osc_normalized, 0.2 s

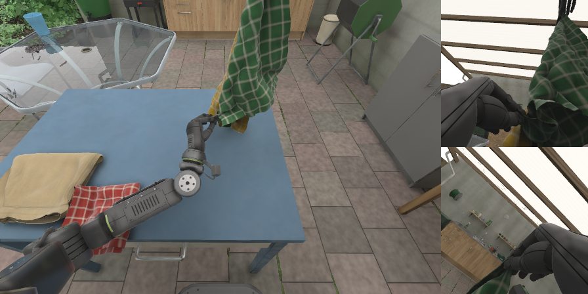R 634 -97 1367, 77 0 -64, 64 -1 77, 0, tips 15 39 105, 15 47 106, 3 36 105, -11 39 102, -23 40 92. L 556 18 963, 80 -59 -10, -44 -47 -76, 0, tips 13 -37 105, 20 -41 105, 3 -39 106, -11 -38 102, -23 -39 92. Base. Head 0 50. Camera 131 0 1344, 64 0 -77, 0 -100 0

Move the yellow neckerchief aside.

[-0.004, -0.026, -0.099, 0.001, 0.026, 0.069, 0.99, 0.000, 0.000, 0.000, 0.000, 0.000, 0.000, 0.000, 0.000, 0.000, 0.000, 0.000, 0.000, 0.000, 0.000, 0.000, -0.022, 0.065, 0.005, 0.165, -0.033, -0.071, 1.00, 0.000, 0.000, 0.000, 0.000, 0.000, 0.000, 0.000, 0.000, 0.000, 0.000, 0.000, 0.000, 0.000, 0.000, 0.000, 0.000, 0.000, 0.000, 0.000, 0.000]
